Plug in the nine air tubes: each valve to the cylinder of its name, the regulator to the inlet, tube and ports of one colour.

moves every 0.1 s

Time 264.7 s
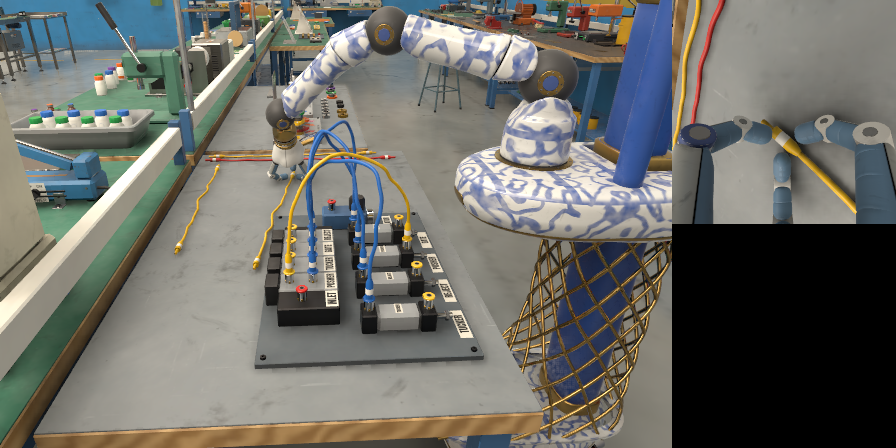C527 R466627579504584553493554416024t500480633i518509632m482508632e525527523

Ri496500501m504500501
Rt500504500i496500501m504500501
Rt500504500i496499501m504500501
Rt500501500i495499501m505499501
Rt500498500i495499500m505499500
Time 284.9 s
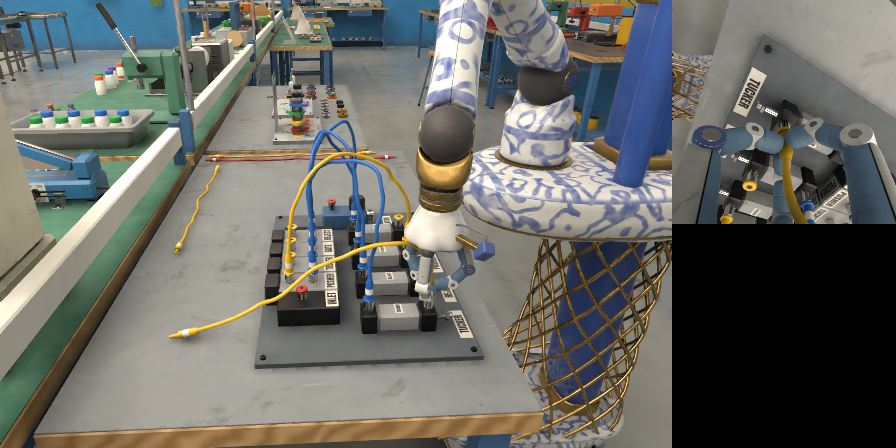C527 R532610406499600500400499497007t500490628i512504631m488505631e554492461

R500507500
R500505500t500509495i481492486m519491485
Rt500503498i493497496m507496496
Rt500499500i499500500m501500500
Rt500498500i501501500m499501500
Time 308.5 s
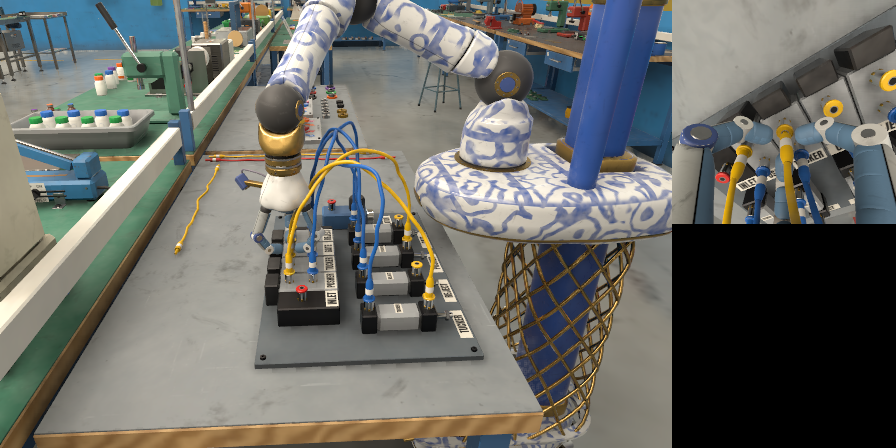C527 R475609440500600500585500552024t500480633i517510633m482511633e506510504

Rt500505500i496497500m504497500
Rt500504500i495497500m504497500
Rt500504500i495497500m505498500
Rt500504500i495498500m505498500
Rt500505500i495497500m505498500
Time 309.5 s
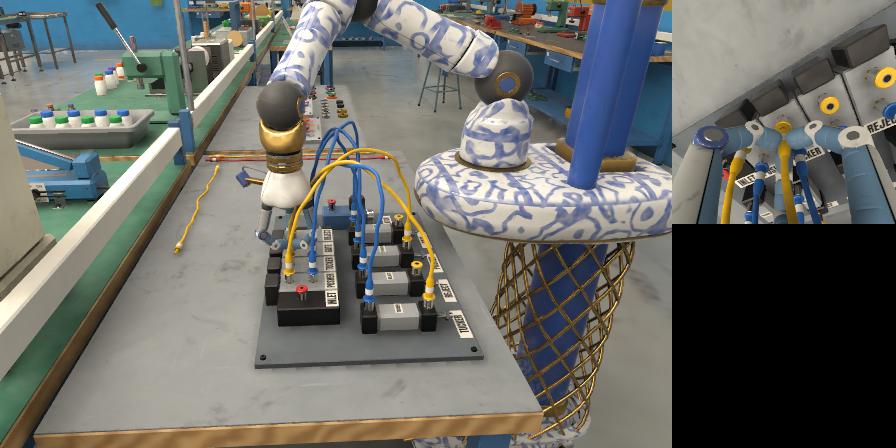C527 R475608440500600500585500552006t500489632i510505632m490506632e507509504

Rt500519483i474485472m525486473
R500502500t500521480i472484467m527484468
R500505500t500524477i470483462m529483463
R500508500t500525474i468482457m531482459
R500511500
R500514500
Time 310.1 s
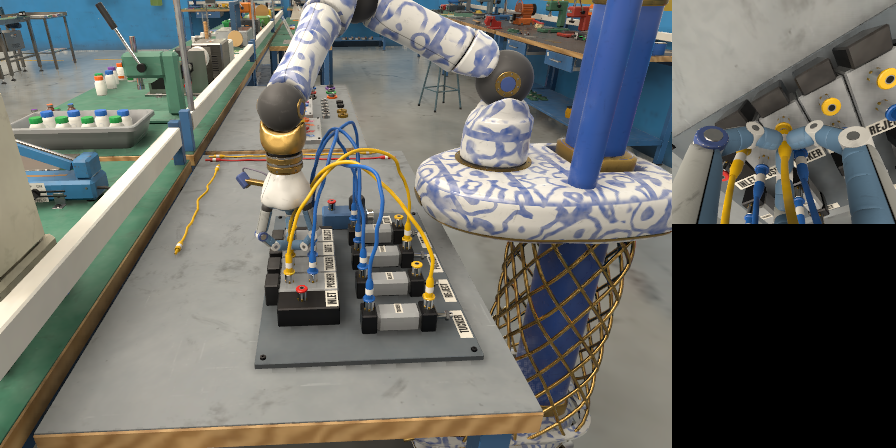C527 R475609440500600500585500552006t500490632i510506632m490506632e507510504

R500517500t500525474
R501515501
R501512501
R501509501
R501505501t500520483i473484470m526484472
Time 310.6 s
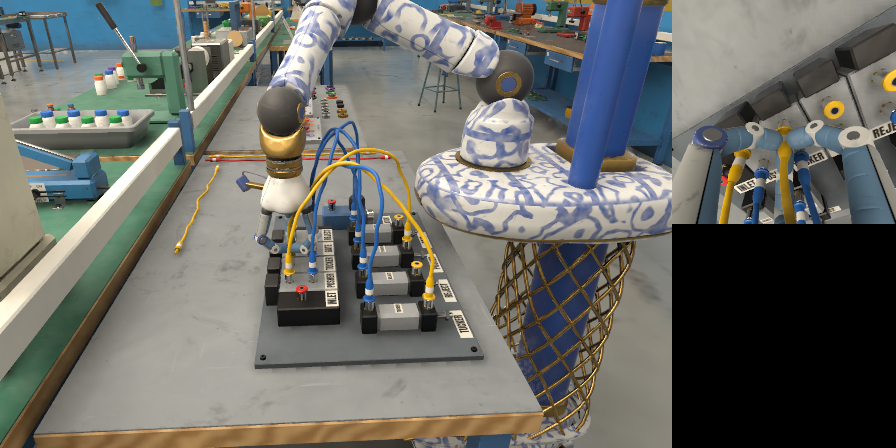C527 R474610440500600500585500552006t500490631i510506632m490506631e506510504

R501504501t500508495i488493492m511493492
Rt500499500i499500500m501500500
Rt500499500i501501500m500501500
Rt500498499m499501500
Rt500498500i502501500m498501500
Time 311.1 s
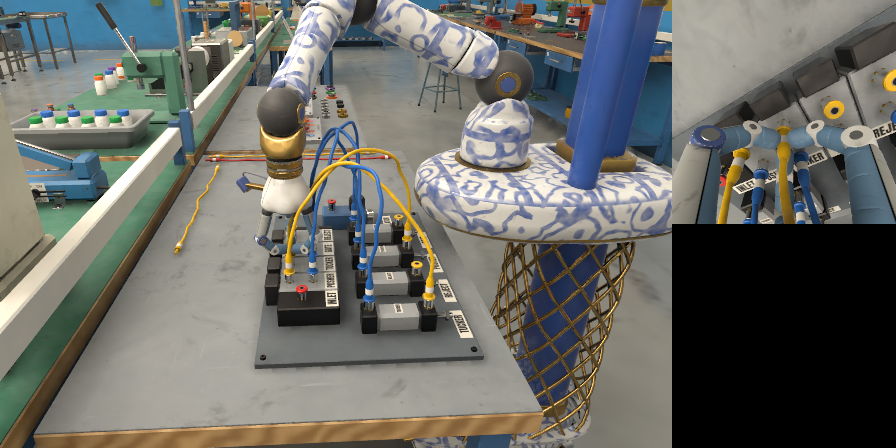C527 R475611440500600500585500552009t500487631i511507633m490507632e506510504

Rt500495500i505503500m495503500
Rt500494501i506503500m495503501
Rt500496501i504502500m496502501
Ri501501500
R500500500t500498500i502501500m497501500
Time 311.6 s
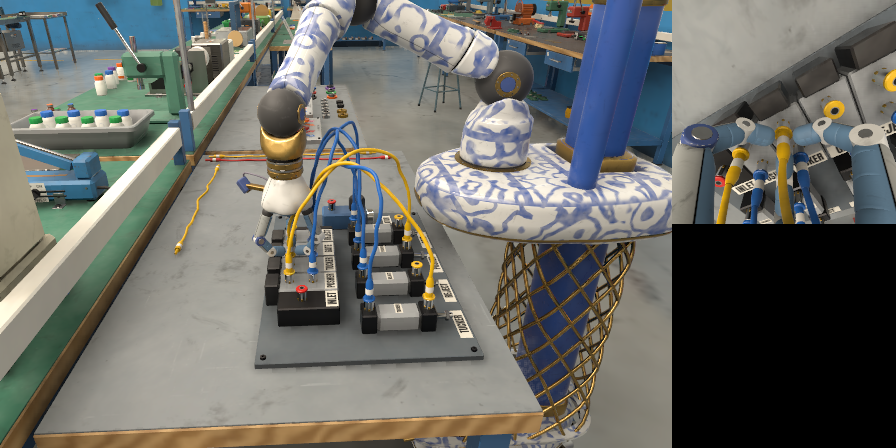C527 R475611440500600500585500552021t500481632i516509632m485510632e506510504

R500496500t500496500i503502500m496502500
R500493500
R500494501
Ri501501500
hold
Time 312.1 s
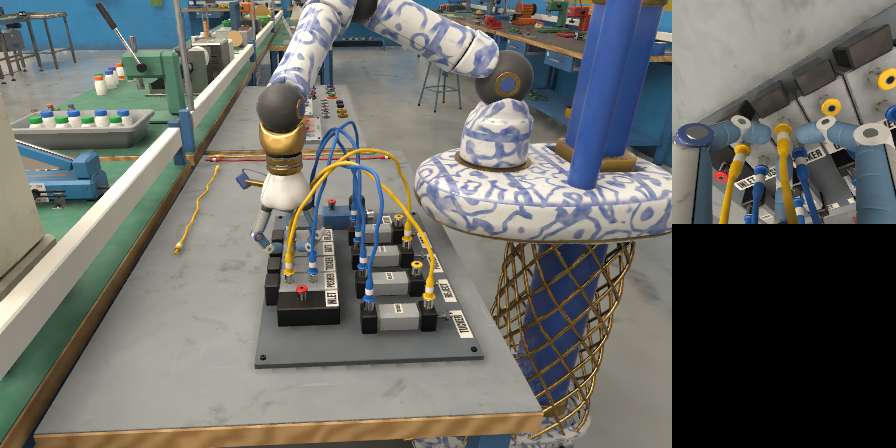C527 R475609440500600500585500552029t500477632i519511633m481511632e507509504

R500499500
R499498499
R496491497
R490484494
R483476491
R477474489500501500500
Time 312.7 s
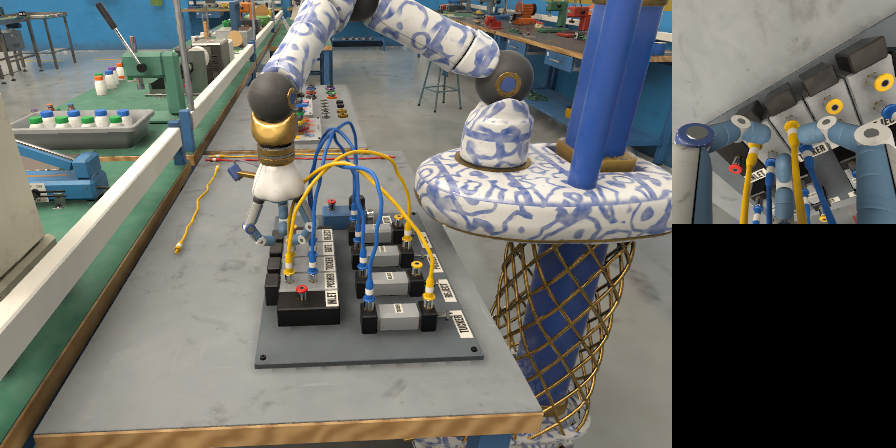C527 R471603438500600500585500552029t500477632i519512633m481512632e507509502

R465476490501506500500
R454483496502513500500
R452494514503519499500
R459502534503524499500e492517502
R474504551504528499500e498505520
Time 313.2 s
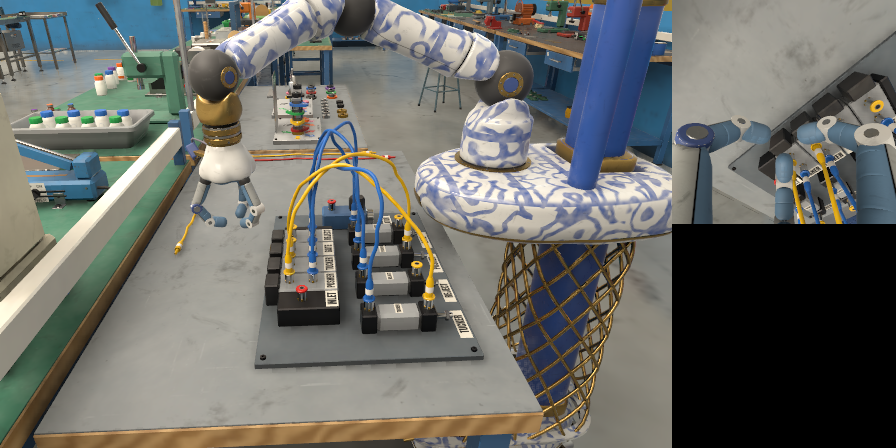C527 R450596442503600503596496529029t500477632i519512633m481512632e504516496

R489502560505530499500e503493530
R500500563506532499500
R503500561506533499500
R504500557506533499500
R504500554506533499500
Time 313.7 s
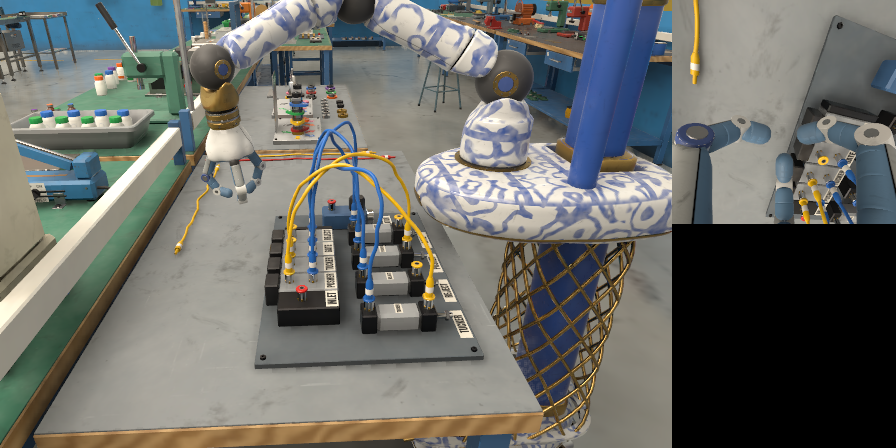C527 R449597473508599509596495472029t500477632i519512633m481512632e507510511

R505500552507533499500
R506501551507532498500
R507501550507532498500
R508501549508532499500e507496517
R509501548508532499500
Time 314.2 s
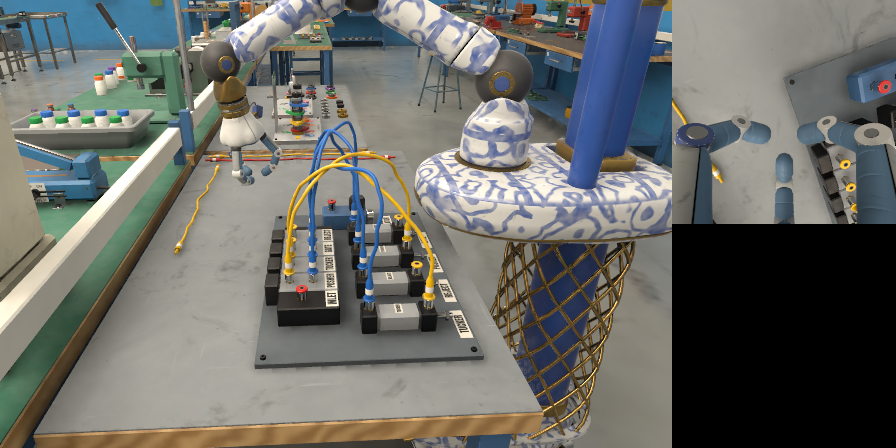C527 R453597500517598513563499423029t500477632i519512633m481512632e512505521

R511502546508532499500
R512502546509533499500
R513502545509532499500
R514502545509532499500
R514503546510532499500
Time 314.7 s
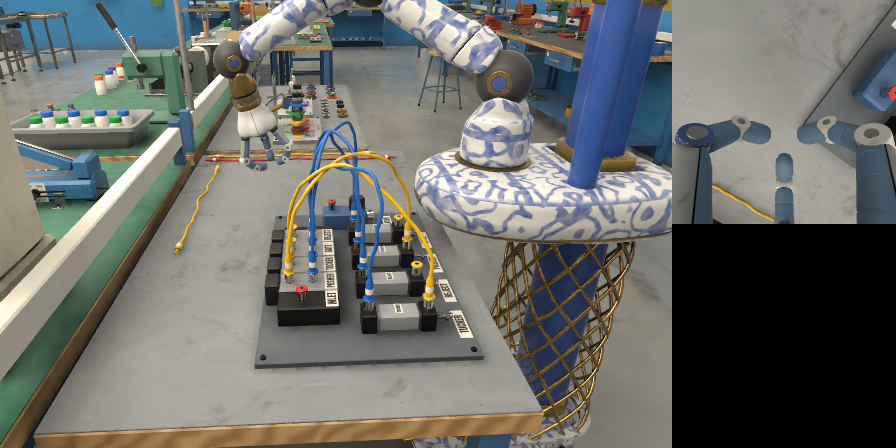C527 R460598524527595514510512401029t500477632i519512633m481512632e515503527

R514503547511532499500
R514503546510531499500
R515503547510531499500
R516503548511531498500
R516503549512530498500e501510515
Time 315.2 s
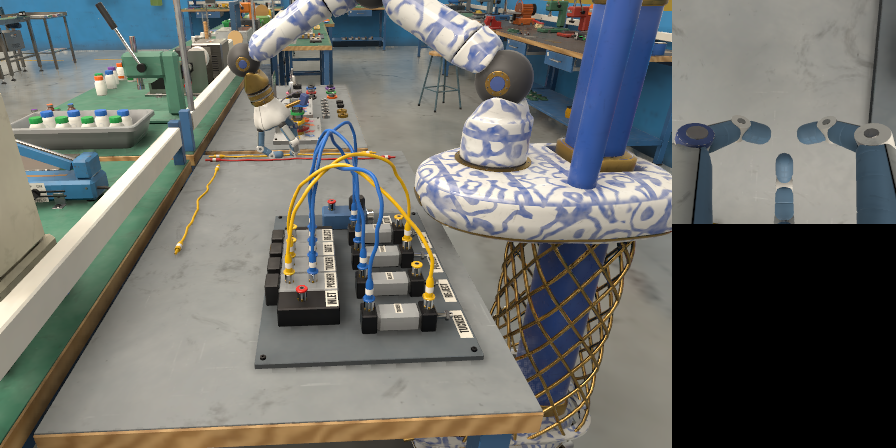C527 R469600548537592513456530415029t500477632i519512633m481512632e517505533

R516503552512531498500
R517503555512531498500
R518504556512530497500
R518505556512528497500
R518507556511526497500
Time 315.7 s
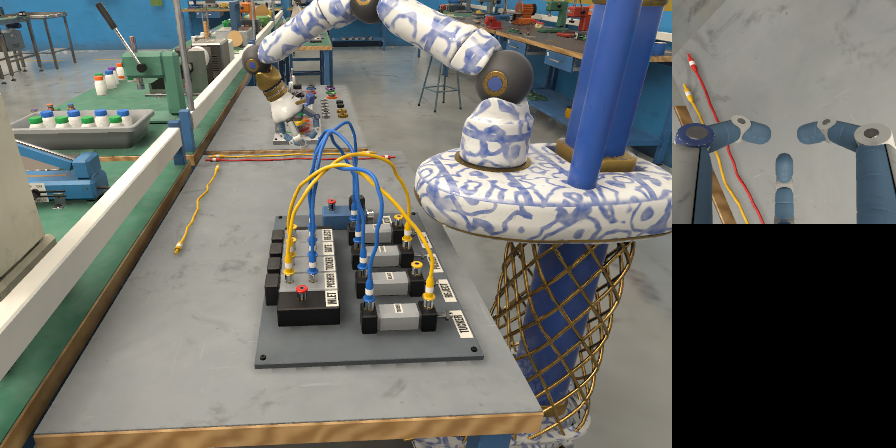C527 R479602576547588508422546459029t500477632i519512633m481512632e518514543

R516510550510522498500
R514514542509518498500
R510520529507513498500
R505524517505510499500
R502523507503506499500
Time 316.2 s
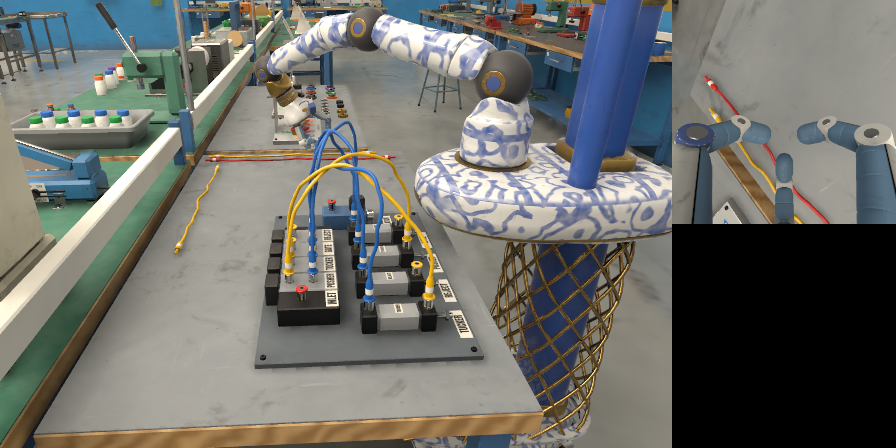C527 R486610595553585504415553491029t500477632i519512633m481512632e517530550

R500519502502503500500
R500511500
hold
hold
hold
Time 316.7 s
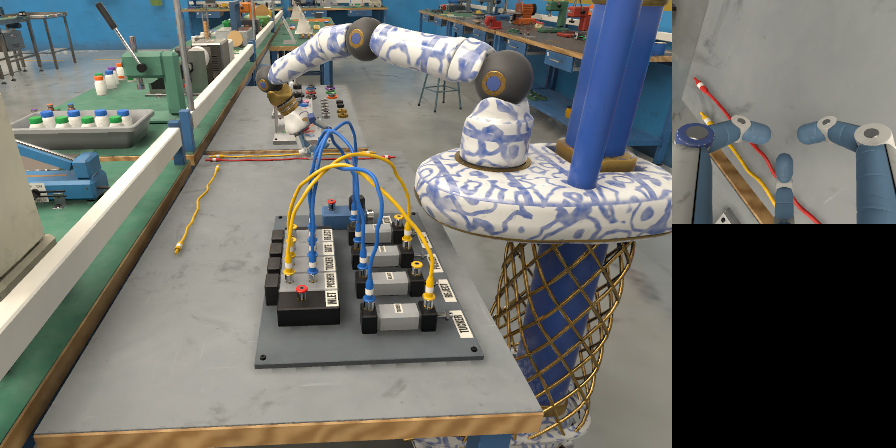C527 R486615596553585504415553494029t500477632i519512633m481512632e516534551

hold
B496497500
B490491500
B482484500
R501500501 B476479499
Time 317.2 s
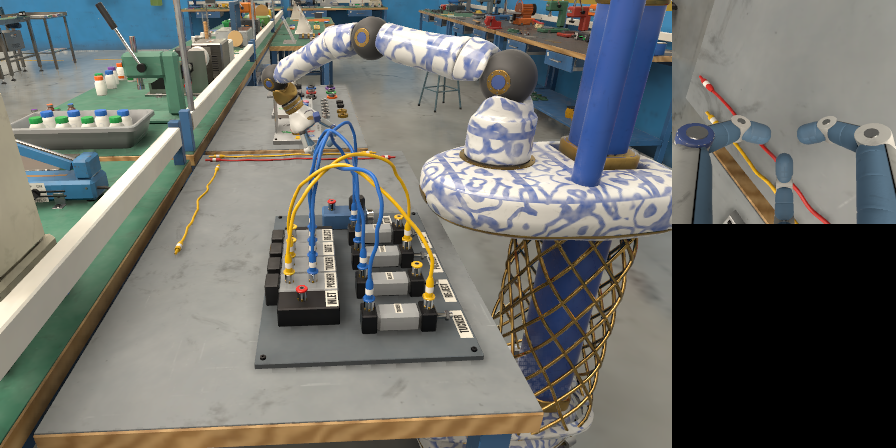C527 R491615600553585504415553494029t500477632i519512633m481512632e519534554

B471475499
B468471499
B465469499
B465469499
B466470499
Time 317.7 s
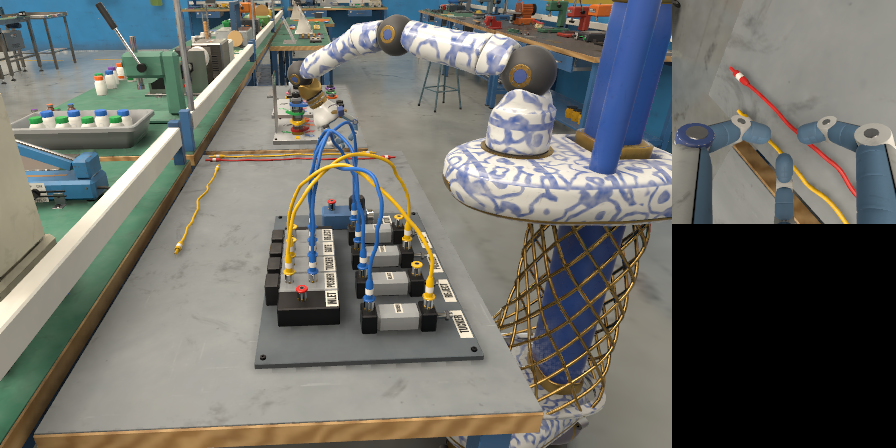C527 R508615617553585504415553494029t500477632i519512633m481512632e536534570

B469473500
B474477500
B479482500
B487489499
B494495500
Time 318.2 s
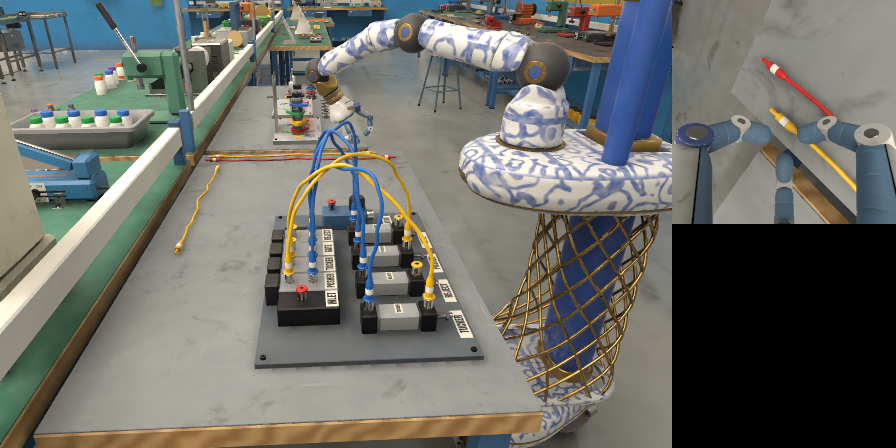C527 R519615627553585503415553494029t500477632i519512633m481512632e548534582

hold
hold
hold
hold
R507508504500501500500
R513516508500502500500
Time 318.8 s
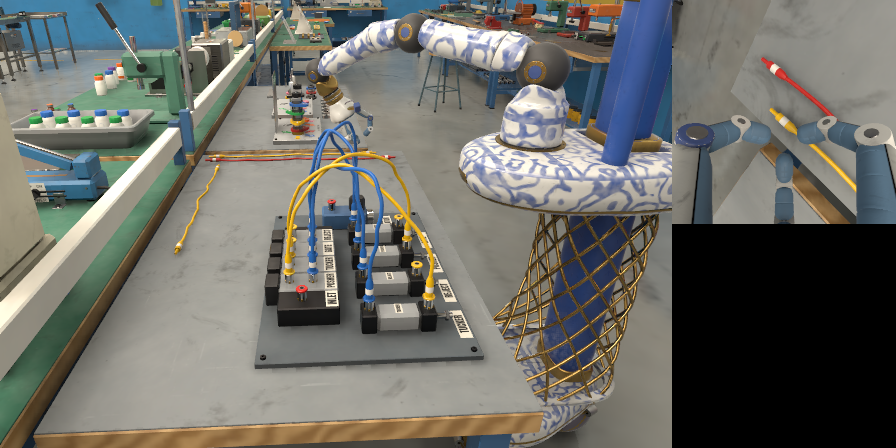C527 R519617627553585503415553495029t500477632i519512633m481512632e548534582

R515521507
R513522503
R507519500
R503515500
R500510500
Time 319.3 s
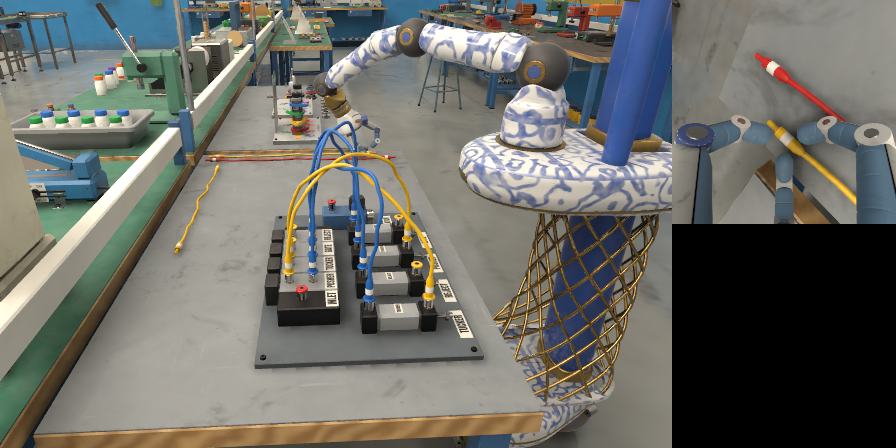C527 R524627629553585502415553496029t500477632i519512633m481512632e550537585

R500507500
R500505500
Rt500503500i498500501m502500501
R501504500t500505500i496500501m503500501
Ri496500501m503500501
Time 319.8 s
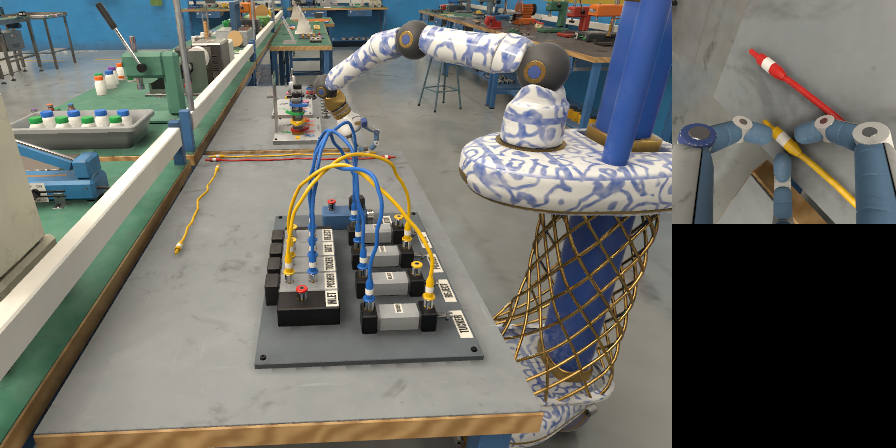C527 R524628630552585503415552496024t500480632i518508632m482509631e549538585

Rt500504500i496500501m504500501
Rt500503500i496500501m504500501
Rt500503500i496500501m504500501
Rt500501501i495500501m504500501
Rt500498500i495499500m505500500
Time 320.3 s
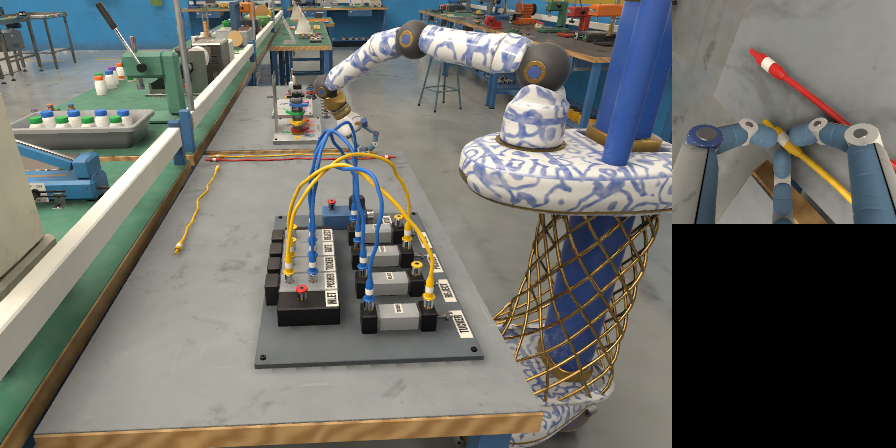C527 R524628630552585503415552496015t500484632i514506633m486506632e549538585

Ri495499500m505499500
Ri500501500m505499500
Rt500502500i498500499m502501499
Rt500504499i495499497m505500497
Rt500505498i493498496m505499496
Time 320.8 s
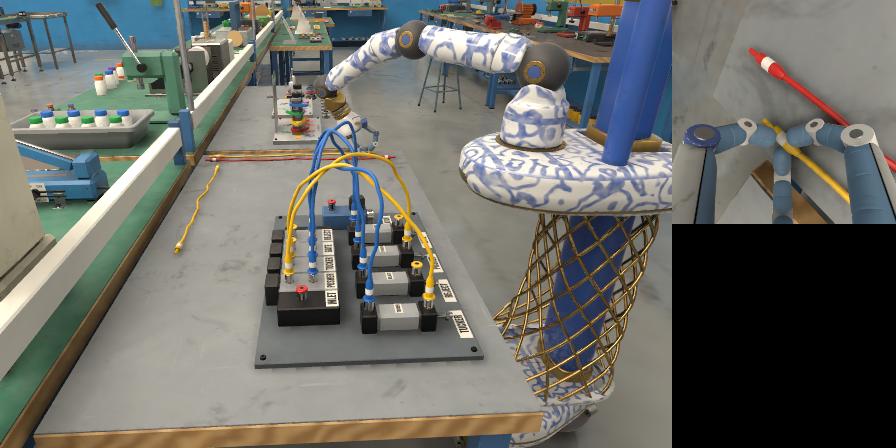C527 R524628630552585503415552496012t500484632i512505632m488505632e549538585

Rt500502499i495499497m504500497
R501502499t500501500i495499497m505499497
R501498499i494499496m506499497
R501494500t500501501i493498496
R501489500t500502500i492498495m507498496
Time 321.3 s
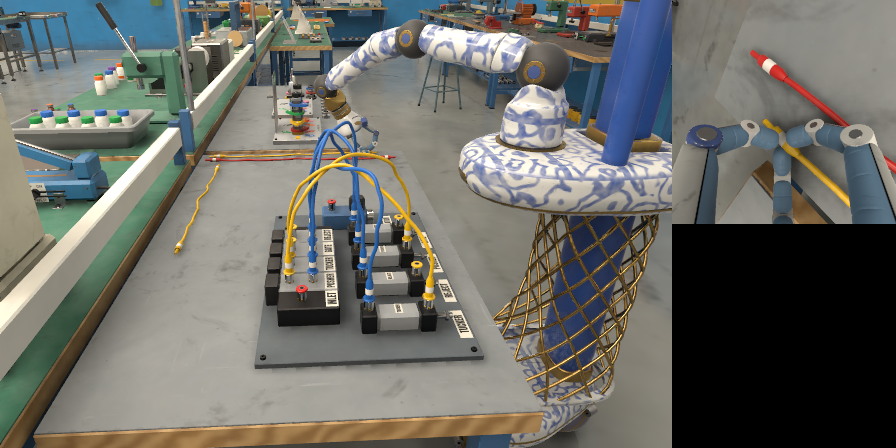C527 R524627629553585503415553496010t500486631i511505632m488505632e550537585

R500486500m508498495
R500483500
R500482500i491498495
R500488500i491498494
hold
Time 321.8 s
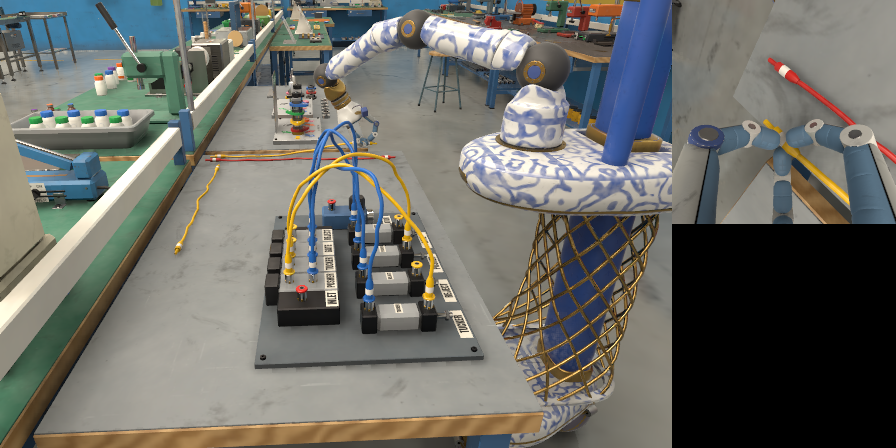C527 R524619629553585503415553496009t500487630i511505632m488505632e550532584

Rm508499495
hold
hold
hold
Rt500500501i491499494
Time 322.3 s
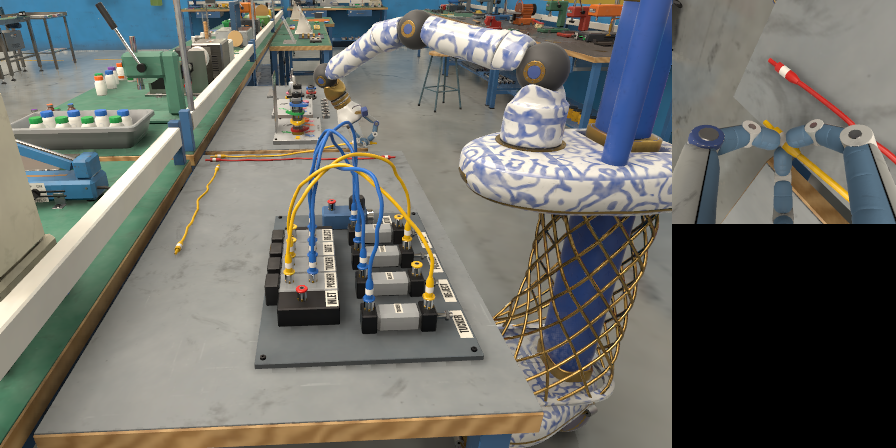C527 R524619629553585503415553496009t500487630i511505632m488505632e550532584

hold
R500497500i490499494
R500488500
R500478500
R498469499
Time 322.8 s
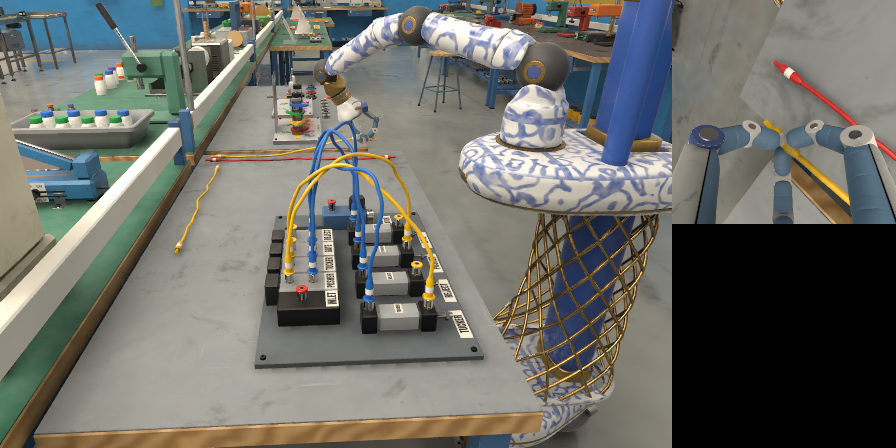C527 R524615629553585503415553496009t500487631i511505632m488506632e551529584

R496462498500501502500
R493454497501503506500
R492447497501504510500
R490442495501505513500
R489440494501506515500
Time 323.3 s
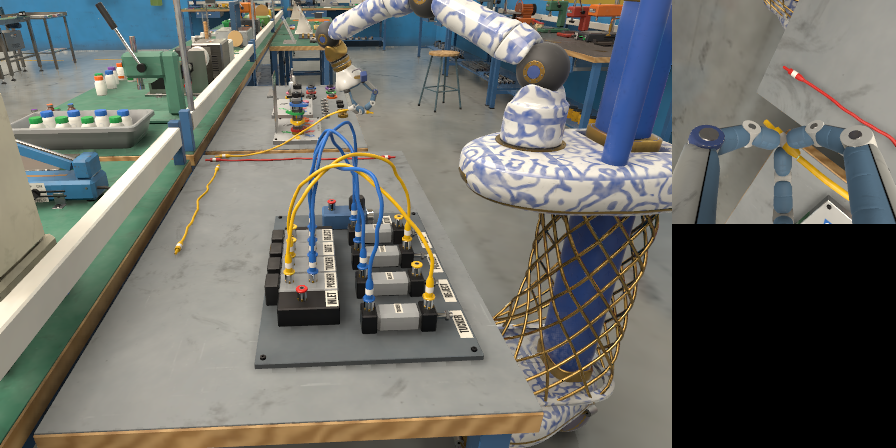C527 R520591628541591502409541501009t500487631i511506632m488506632e557510581

R488439491501507517500t500499501
R488440488501507518500m509499494
R488442485501507519500i491498493e532460487
R487443481500506519500e532463485
R487444478499506519500
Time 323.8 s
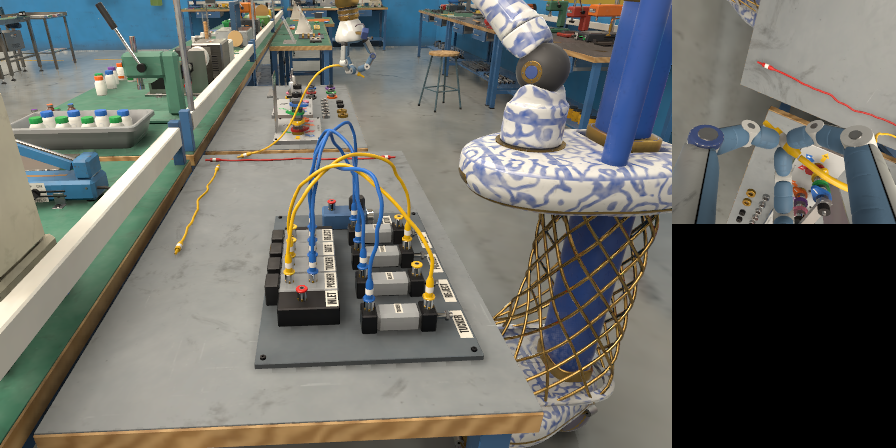C527 R513560621510599502401510513010t500486631i511506632m488506632e572488573

R486446475499505518500
R487448475499504516500i490498493
R487451476499503513500
R488456478499502511500
R489465475499503507500
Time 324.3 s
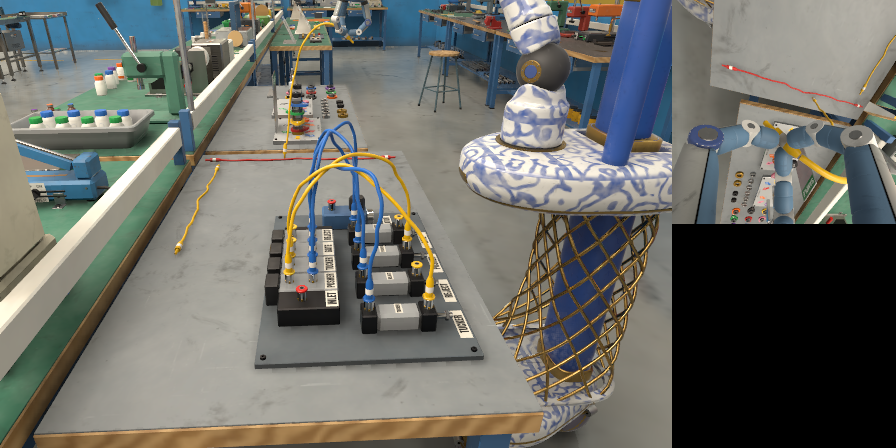C527 R505534608484599502403484519010t500486631i511506632m488506632e583476563

R491480463500506500500
R491494451501509493500
R491500444502511490500
R492501443504513489500
R494502443506514489500
